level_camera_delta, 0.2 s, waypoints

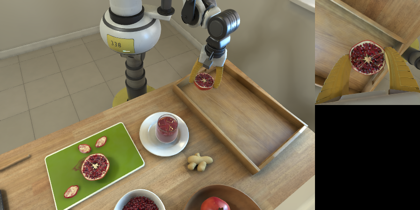R 207 560 520, 0 100 -1, -96 0 27, 79. Camera 648, 2 81 59, 100 -3 0

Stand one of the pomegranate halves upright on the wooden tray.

R516536505501499499497
